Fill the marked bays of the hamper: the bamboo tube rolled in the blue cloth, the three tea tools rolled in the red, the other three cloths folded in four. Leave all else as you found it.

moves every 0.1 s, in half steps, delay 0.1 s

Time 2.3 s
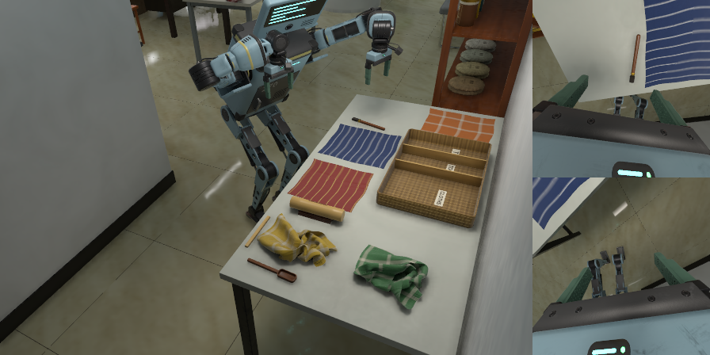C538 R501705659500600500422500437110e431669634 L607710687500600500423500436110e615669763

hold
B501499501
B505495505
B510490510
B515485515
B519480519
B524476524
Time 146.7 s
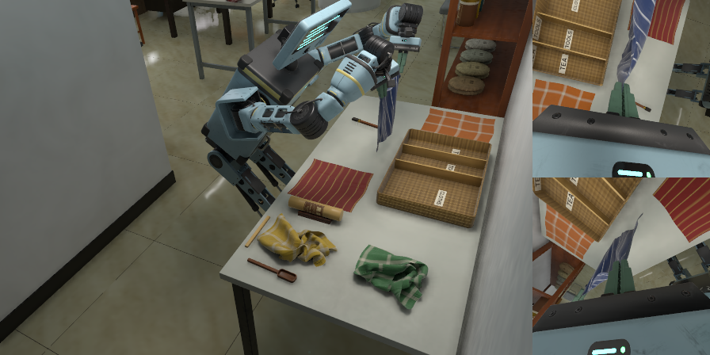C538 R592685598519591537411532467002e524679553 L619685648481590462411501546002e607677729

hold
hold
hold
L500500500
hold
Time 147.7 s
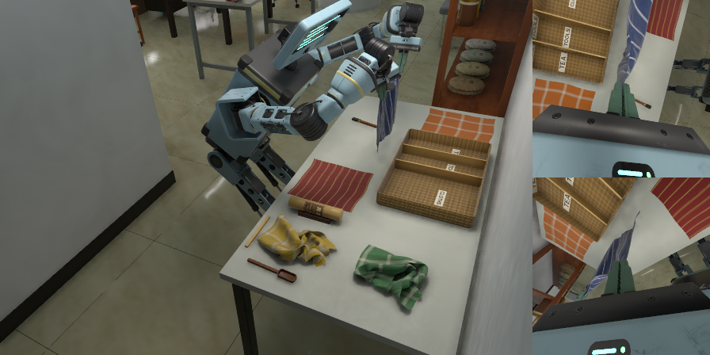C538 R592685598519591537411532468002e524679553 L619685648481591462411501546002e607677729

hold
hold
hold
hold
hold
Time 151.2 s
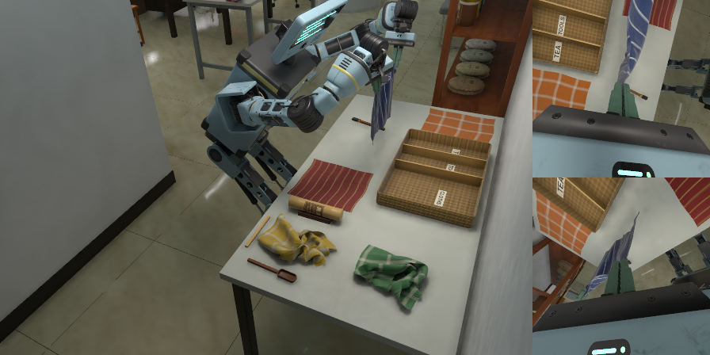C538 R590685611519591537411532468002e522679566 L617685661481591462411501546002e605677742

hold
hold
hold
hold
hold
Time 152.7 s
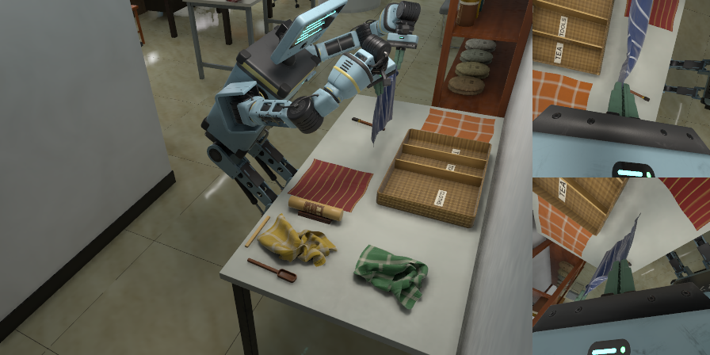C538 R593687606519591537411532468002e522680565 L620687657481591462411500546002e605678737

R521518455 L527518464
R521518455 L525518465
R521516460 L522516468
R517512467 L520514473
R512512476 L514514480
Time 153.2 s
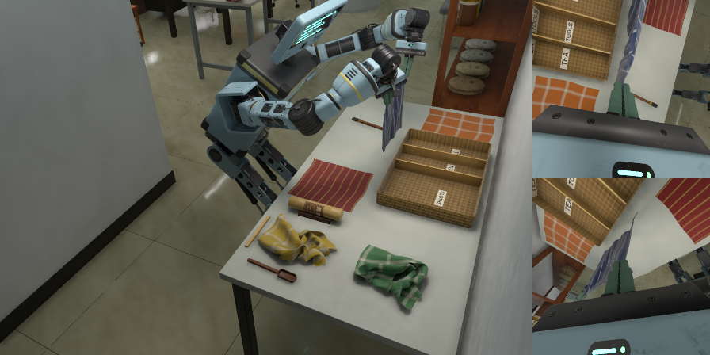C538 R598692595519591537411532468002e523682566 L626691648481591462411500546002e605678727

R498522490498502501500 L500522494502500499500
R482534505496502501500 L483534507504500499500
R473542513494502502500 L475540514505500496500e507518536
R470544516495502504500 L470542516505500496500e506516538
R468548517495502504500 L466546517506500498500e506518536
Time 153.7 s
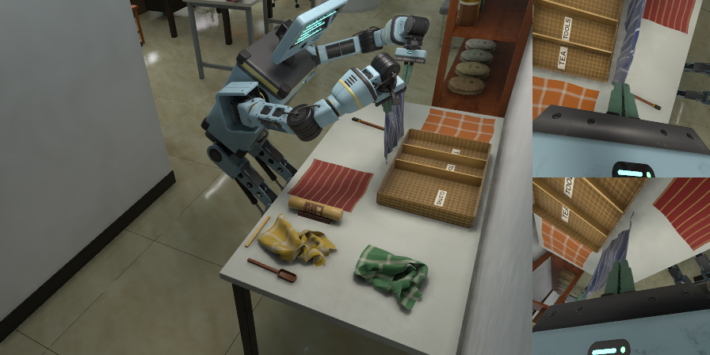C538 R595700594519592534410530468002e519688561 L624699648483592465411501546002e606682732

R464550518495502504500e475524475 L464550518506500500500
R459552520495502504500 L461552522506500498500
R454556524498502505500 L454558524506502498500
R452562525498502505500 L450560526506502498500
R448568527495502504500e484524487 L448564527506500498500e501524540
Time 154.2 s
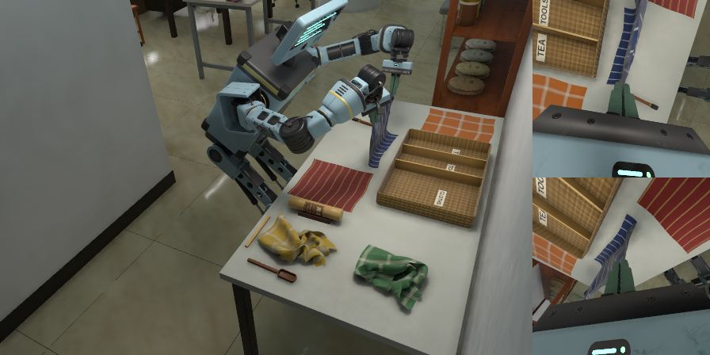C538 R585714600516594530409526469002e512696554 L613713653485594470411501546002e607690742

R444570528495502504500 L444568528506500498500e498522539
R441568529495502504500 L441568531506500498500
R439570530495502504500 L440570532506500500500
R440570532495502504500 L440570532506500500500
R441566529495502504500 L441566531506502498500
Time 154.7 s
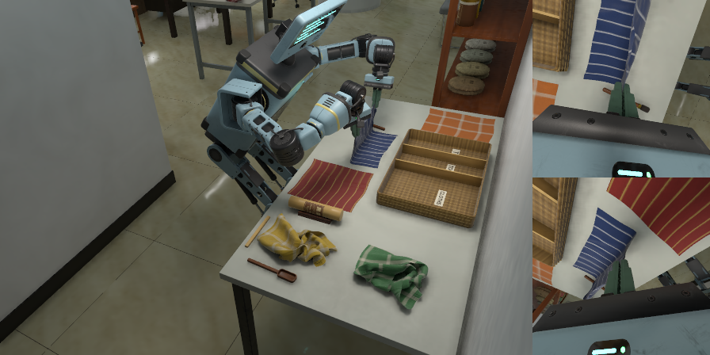C538 R569732608514596525407521469002e503704549 L597732661487596474411500546002e607697752

R443562529497502503500 L443560529506502498500
R444558528495502504500 L444556528506500498500e497514520
R446554527495502504500 L446552527506500498500
R450546526495502504500 L450546526506500498500
R456542524495500504500 L454542524506500498500
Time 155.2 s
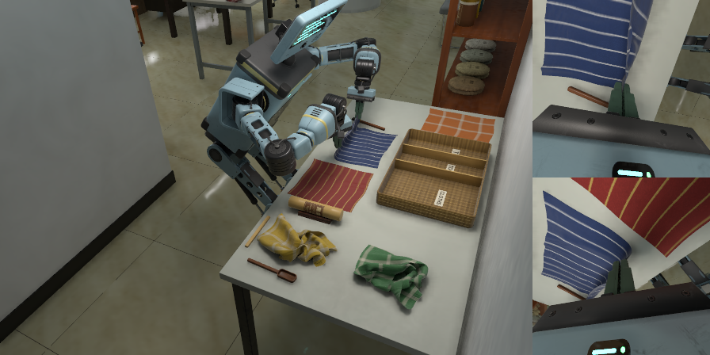C538 R554748616512597521406518470002e498711548 L582747669490597479411501546002e606702756

R457536523495500504500 L457538523506500498500
R459532520495502504500 L461530522506500498500
R460526520495502504500 L460526520506502498500
R464522518495502504500 L462522519
R478512511 L476512511502500499500
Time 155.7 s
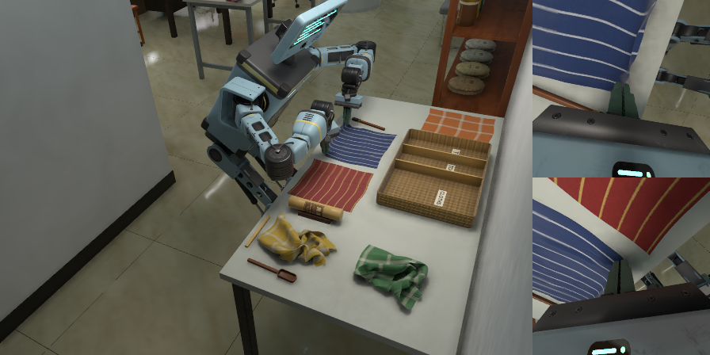C538 R543756622509598516405513471002e499714548 L571756675492598484412500547002e606706755

hold
R500500500501500502500 L500500500
R500500500
hold
R500500500500500500513 L500500500500500500513
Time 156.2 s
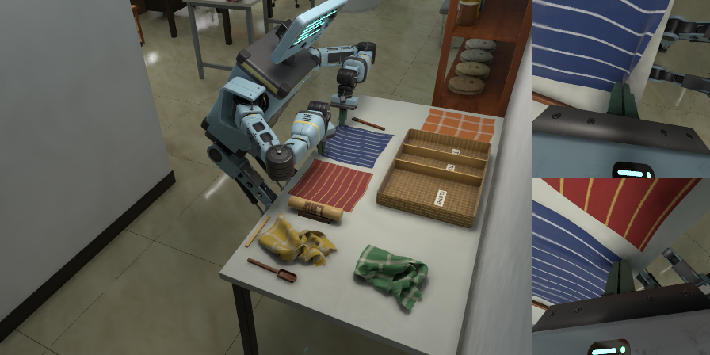C538 R541757623508598516405512471002e499715548 L569757676492598484411500546002e606706755

R500500500 L498500501
R498502501500500500522 L496500501500500500523
R496502501 L496502501
R496498501 L496500501502500499500
R497482497 L496490501504500499500
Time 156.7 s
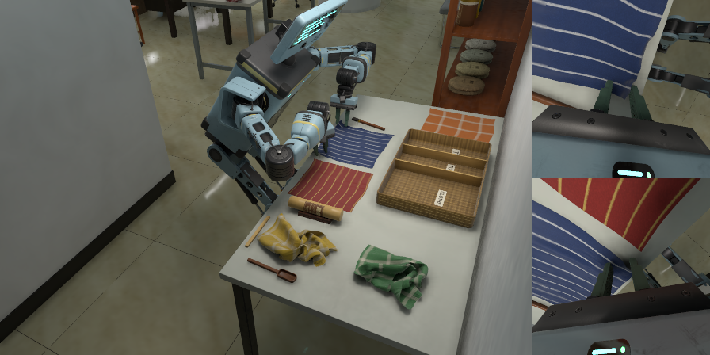C538 R540758623508598516405512471030e499715548 L569757676492598484411500546030e606706755

R497464493e498472494 L498476501507500497500
R498454484 L497466499509500495500e506466472
R497456475 L499460496509500495500
R495458465500494500500 L498454494507500497500
R494460457497486499505 L499452492507500497500
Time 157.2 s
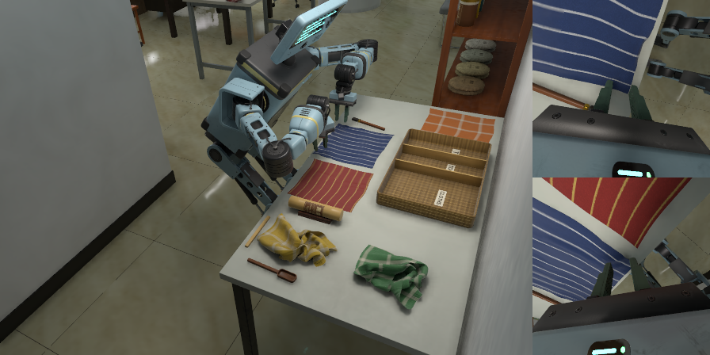C538 R540748619508598515405512470030e495708546 L568749676496599491411500546030e608698748

R493462449496484500500 L500454489509500495500
R492464441496484501505 L501460487509500495500
R489466433496482501500 L501468487509500496500
R490468429496482500504 L501474487507500497500
R489470423496482500500 L501484491
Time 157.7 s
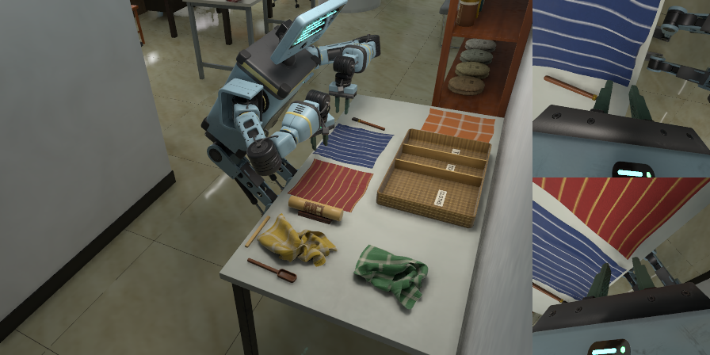C538 R537738603506599513411511456043e482703542 L568738673499600499411500546030e608691739

R489474416496482501504 L501496497502500499500
R487476413496482501500
R489480410496482500504
R488484408496482500500e448488499
R488486408496482500504
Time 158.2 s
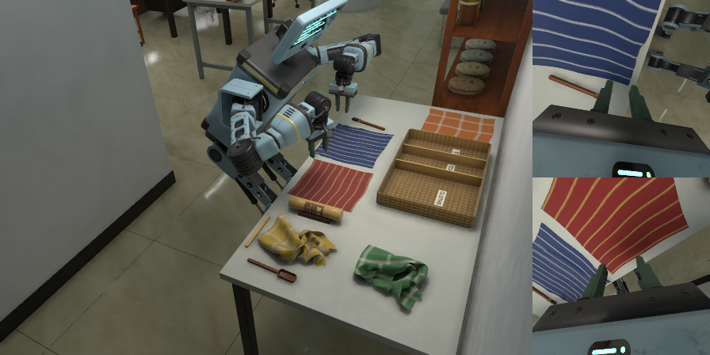C538 R534732580503599510420509441051e466701541 L568737672500600500411500546030e608690739

R487488411496482500500
R487494411496482500504
R488498414494484500500
R490500418494484500504
R490504425496482500500
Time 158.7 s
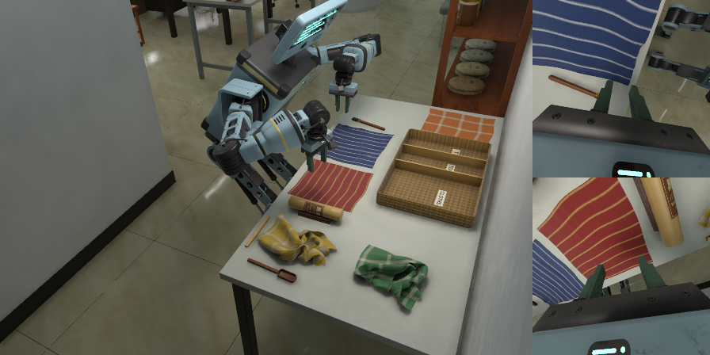C538 R531730556501600507430506429063e458701541 L568737672500600500411500546030e608690739

R491506428496482500505
R492510435496482500500
R492514441494482500500
R493520449494482500500
R493524455496482500500
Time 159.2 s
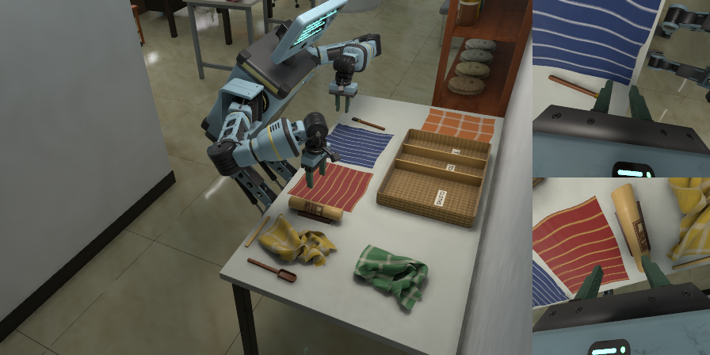C538 R528732539500600503443503418068e455702542 L568737672500600500411500546030e608690739

R495532465496484500500
R497536475496484500503
R499524487
R499508496498496501500
hold
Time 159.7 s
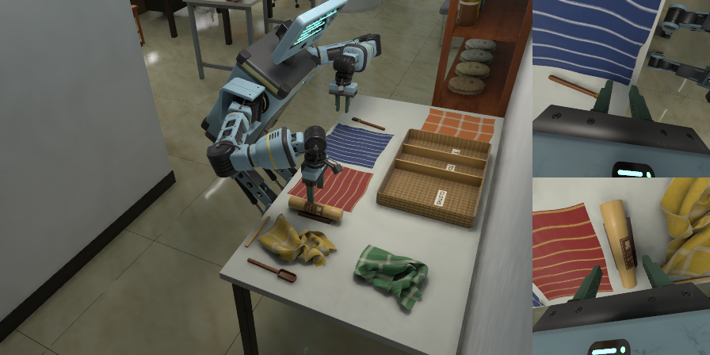C538 R527739532500600501454500411071e453703542 L568737672500600500411500546030e608690739

hold
hold
hold
R500512500500500500497
R500524500500500500494
R497536499
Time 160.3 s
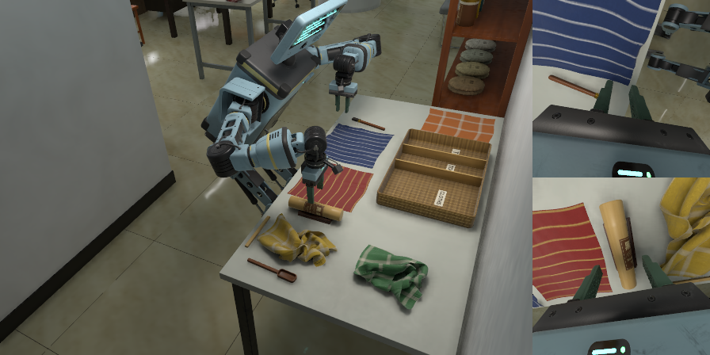C538 R527741532500600500454500411065e453704542 L568737673500600500411500546030e608690739

R497542499
R497546499
R497546499
R499538498
R500528500
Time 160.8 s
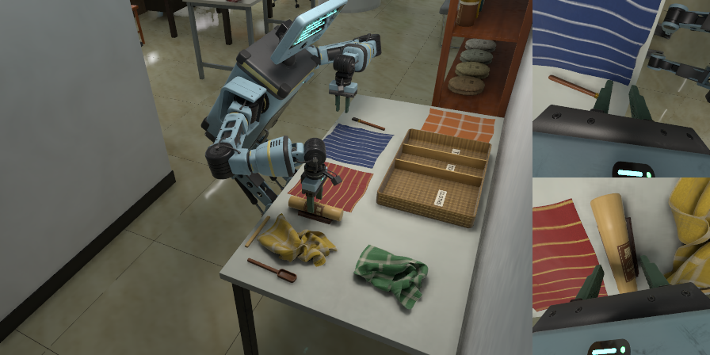C538 R526752532499600500454500411065e451706542 L568737672500600500411500546030e608690739

R500518500e494494500
hold
hold
R500500500500502500495
R500500500
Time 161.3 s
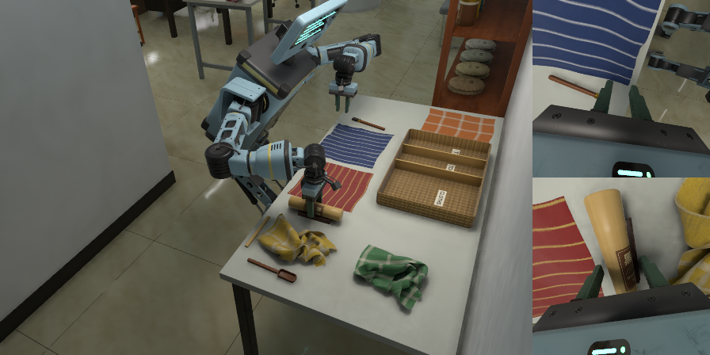C538 R526755532500600500454500411065e450705542 L568737673500600500411500546030e608690739

R500500500500500500495
hold
R500500500500500500495
hold
R500500500500500500495
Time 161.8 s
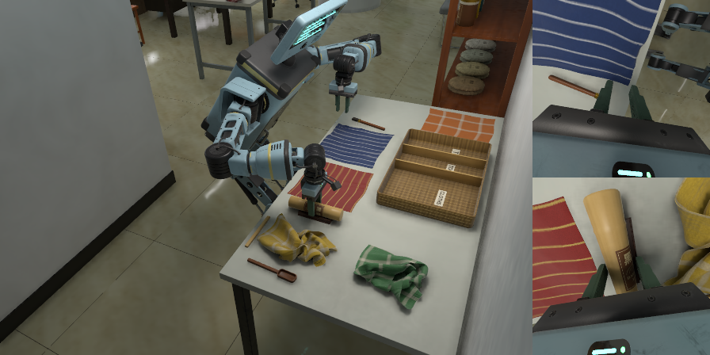C538 R526755531500600500454500411050e450705542 L568737672500600500411500546030e608690739

hold
R500500500500500500495
hold
hold
hold
R501480504500500500495 L499500503
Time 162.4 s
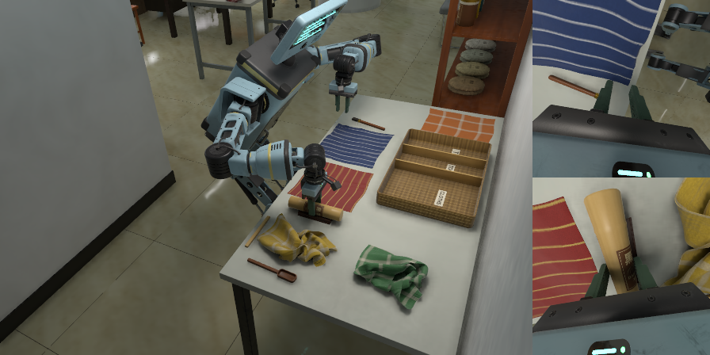C538 R526755531500600500454500411044e450705542 L568737672500600500411500546030e608690739

R503462507 L500502504
R506452515 L501502508
R509452522 L502502510500500500497
R513456529500496500500 L502502510
R516458535500490500500 L502504510
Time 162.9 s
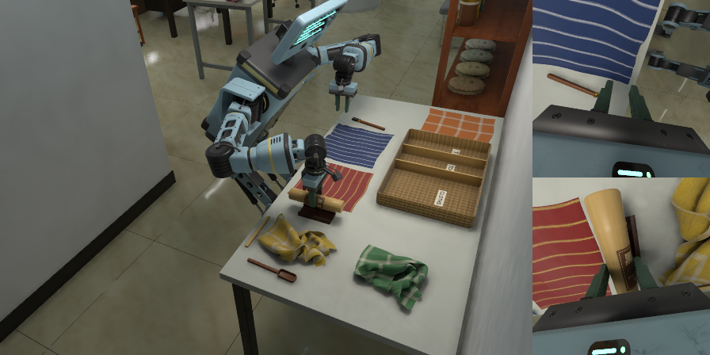C538 R528745535500600500454500411044e453704542 L568738674500600500411500546027e608691741

R519462542500480500500 L502504510
R521464550500472500500 L502504512
R524468555500470500500 L501504513
R525472559500470500500 L502504512
R528474566500468500500 L502502510
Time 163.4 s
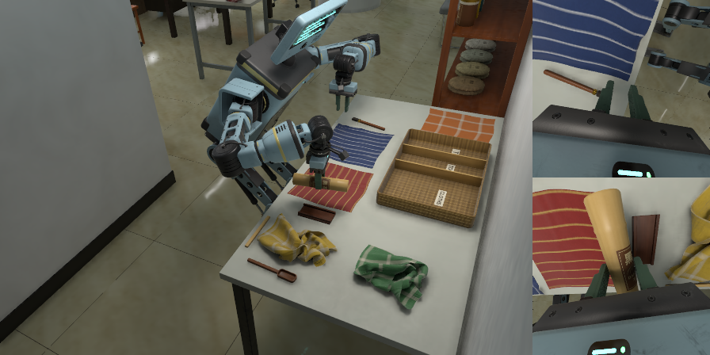C538 R534736548500600500474500404044e461703541 L569739677500600500411500546027e608692744

R529476570500468500500 L502502510500500500497e498496511
R531480574501468502500e554490501 L502504510e500494511
R535482579500470500500e552478501 L502504510
R536484582500470500500e562474506 L501502508
R537488584500470500500e563474508 L500502506
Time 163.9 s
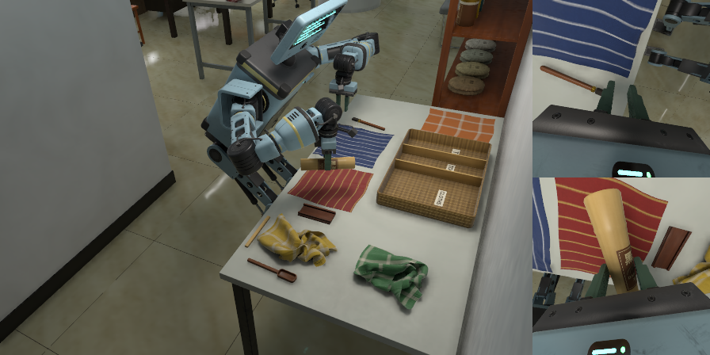C538 R542730567500600499503499400044e476699541 L569739680500600500411500546024e607691747

R536492587502468499500e567474513
R537492589500468500500e569466516
R538496588500468500500e573470521
R538500588500470500500e577482526
R538506588500470500500e578492530
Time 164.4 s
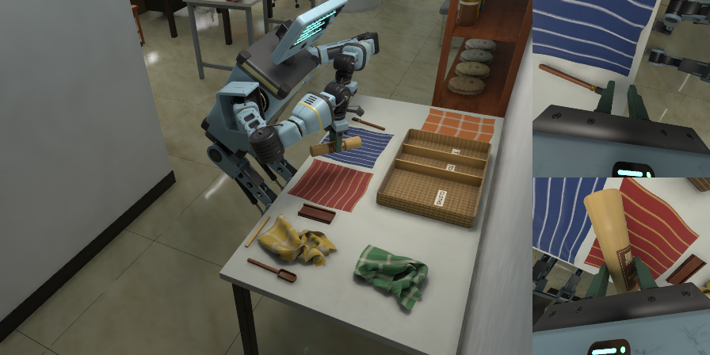C538 R552729591500600499532499405044e495692546 L569740680500600500411500546024e607692747

R537508584500468500500e578498534
R536510582502468499500e572500536
R536512581502470499500e572502543
R534514577500470500500e565504541
R531520574500468500500e562506544
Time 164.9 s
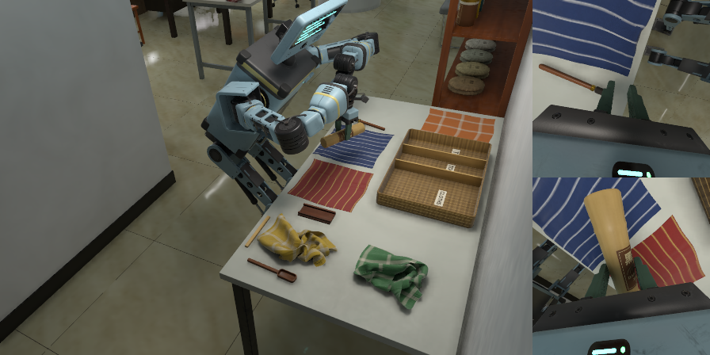C538 R562732613500600500557500418044e515692557 L569740680500600500411500546024e607691747

R529522568500468500500e556504545
R528524562500470500500
R526526556500470500500
R522528551500470500500
R520532546499470498500
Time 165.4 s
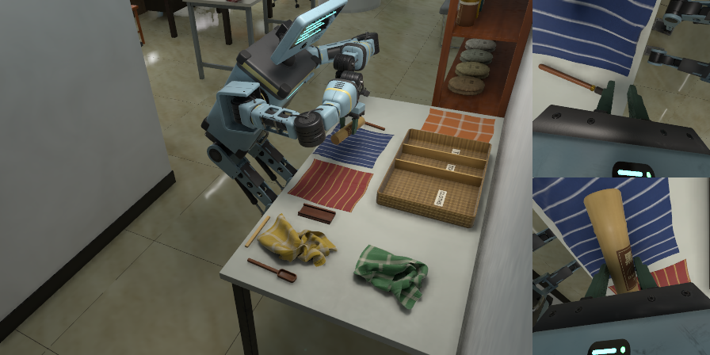C538 R570738631499600500579500438044e529695568 L569740680500600500411500546024e607692747

R517534538502474499500
R514538531502484499500
R512540525
R507544519
R504540511
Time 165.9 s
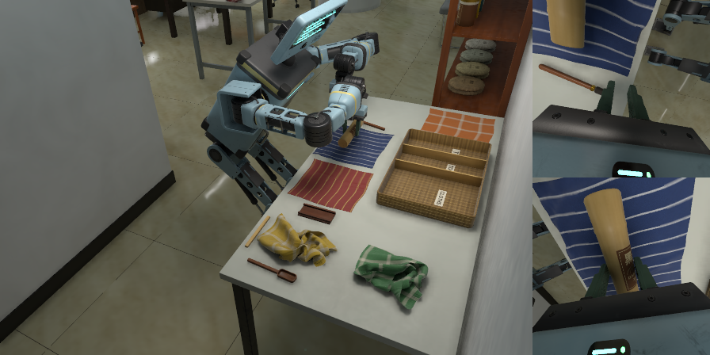C538 R574748640500600500587500451044e534701574 L569740680500600500411500546024e607692747

R502526506
hold
hold
hold
R503506501
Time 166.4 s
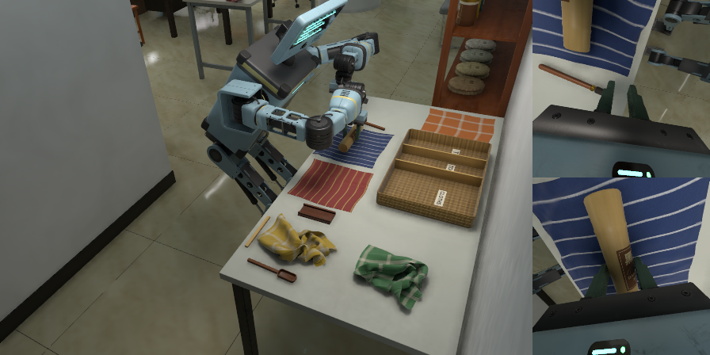C538 R574753641500600500587500451044e534703575 L569740680500600500411500546024e607692747

R506512500
R504512500
R503506501
hold
R500502500
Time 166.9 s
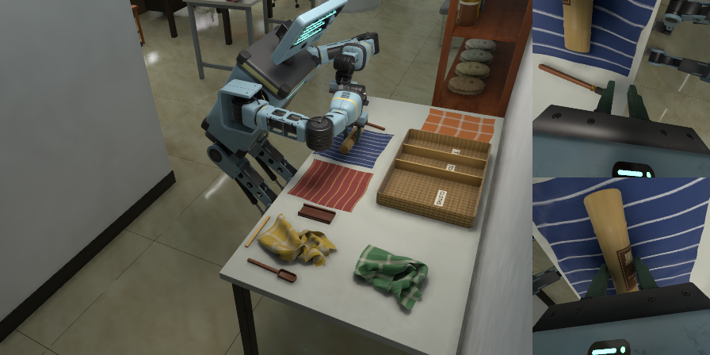C538 R575755641500600500587500451044e535704575 L569740680500600500411500546024e607692747

hold
hold
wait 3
R500500500500500500510
R500500500500500500506
hold
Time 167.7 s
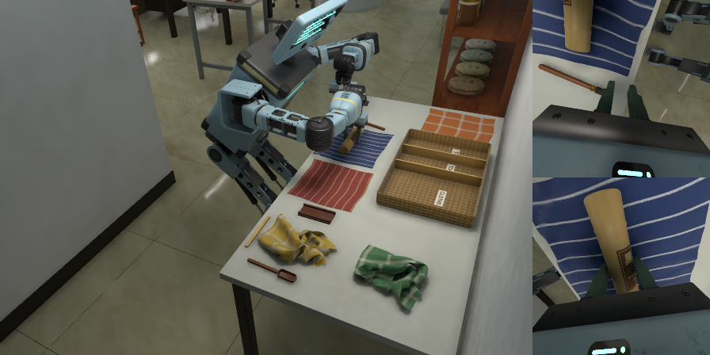C538 R575756641500600500587500451052e534705575 L569740680500600500411500546024e607692747

hold
R500500500500500500508
hold
hold
hold
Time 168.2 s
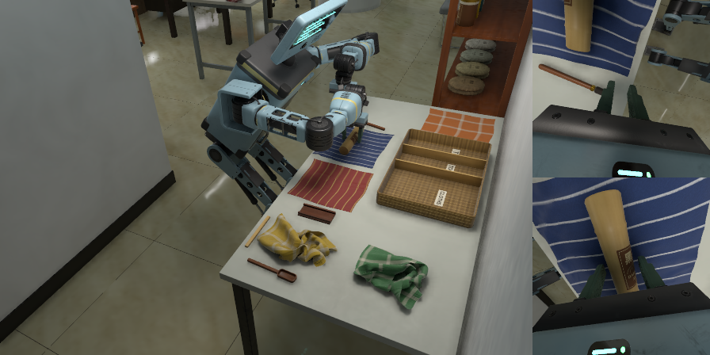C538 R575756641500600500587500451058e534705575 L569740680500600500411500546024e607692747

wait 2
R498486501e500484500
R497470499
R495460498
R490460497
R486456497
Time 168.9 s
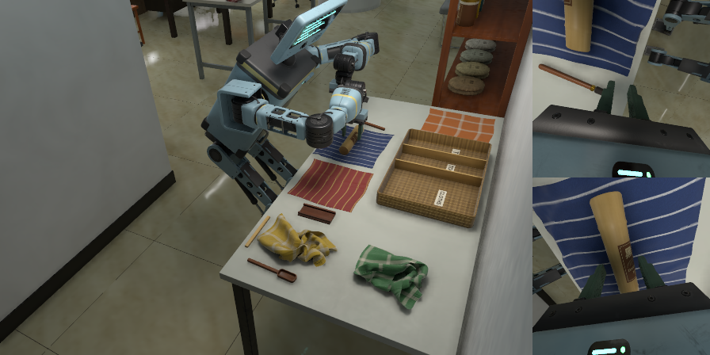C538 R574749641500600500587500451058e534700575 L569740680500600500411500546024e607692747

R481456495498498501500
R472454494 L497504497
R462456491 L495508491
R452460487 L493512488
R442470484501498502496 L493512488
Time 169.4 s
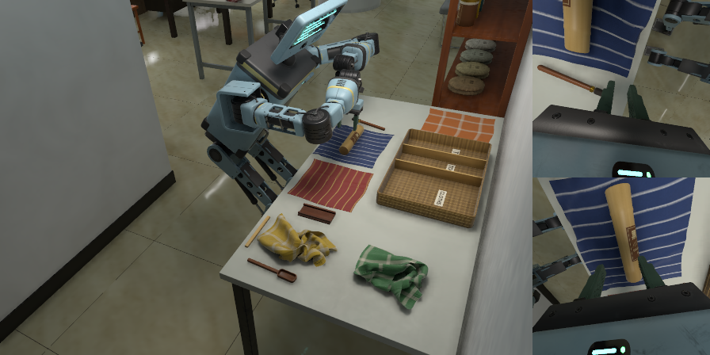C538 R567738639500600500588499452058e531694571 L569741679500600500411500546024e607692745

R435484482 L493516488
R431498482500500500495e468496467 L492520486
R435516482500500500500e469504469 L492522486
R442530484501498502495e469512469 L492524490
R452542487e476524477 L495526491
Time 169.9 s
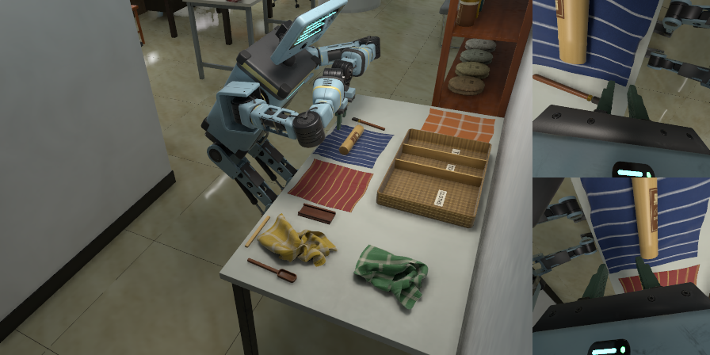C538 R550737634500600500588500452044e522694562 L567746676500600500411500546024e608695741

R461548489500500500495e479528480 L495528491
R471550492 L496528495
R481546495500498500495 L499524496
R488548496 L499524498
R493544498500500500495 L499520498
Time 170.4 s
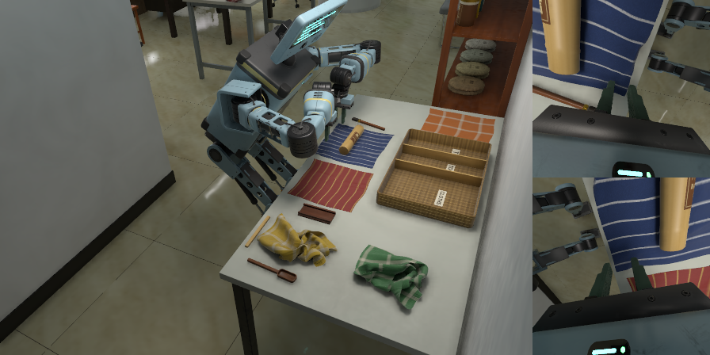C538 R541749632500600500589500454034e518702558 L565753674500600500411500546024e608699739

R495538498500500500500 L499518498
R497534499500500500495 L500516500
R500522500
L500502500
R500500500
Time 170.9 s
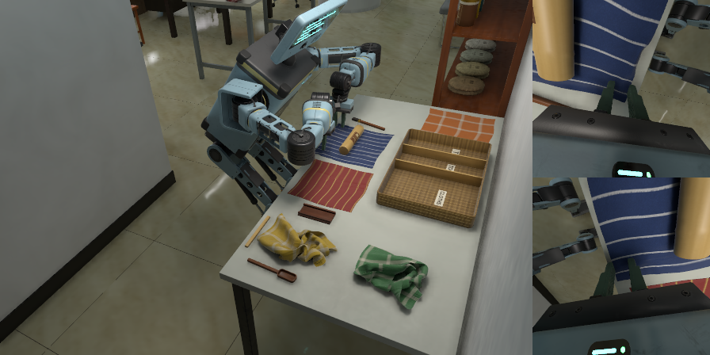C538 R540757632500600500588500453024e517707558 L566757674500600500411500546024e608701738

hold
L500502500
R502508499 L502508499
R504514499 L502514499
R504512499 L502512499
R502508499 L502508499
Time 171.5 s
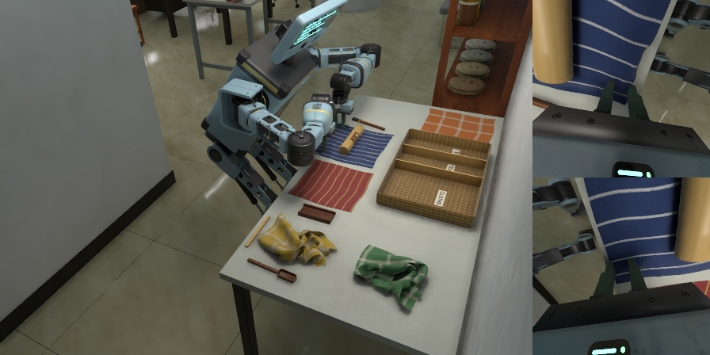C538 R541759631500600500588500453024e517708558 L566759674500600500411500546024e608703738

R500504500 L500506500
R500504500500498500497 L500504500
R500504500500498500490 L500502500
R500504500500500500505
R500504500498500501509
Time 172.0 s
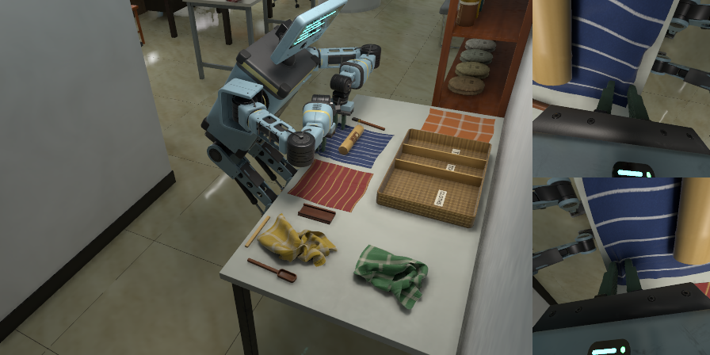C538 R541760631500600500589500454021e517708558 L566759674500600500411500546024e608703738

hold
R499504498500500500500
hold
hold
hold
